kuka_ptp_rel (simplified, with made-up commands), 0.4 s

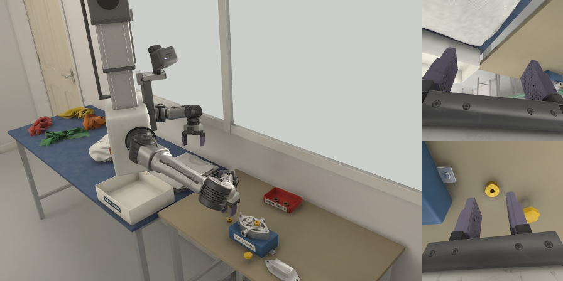R joints 74 57 -108 122 65 -70 36, 381 -254 62, 0 0 -100, -58 81 0, 38. L joints 33 57 -39 136 85 -95 117, 326 221 190, -14 -32 -94, 79 -61 9, 94. Torso joints 424. Base. Camera -3 -1705 1173, 19 87 -45, 97 -25 -6

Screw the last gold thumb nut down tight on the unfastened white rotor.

R: PTP_REL {A1 -1.52, A2 -0.81, A3 -0.31, A4 -1.43, A5 -1.33, A6 1.14, A7 0.12}
L: PTP_REL {A1 0.00, A2 0.07, A3 0.04, A4 0.00, A5 0.05, A6 0.00, A7 -0.04}
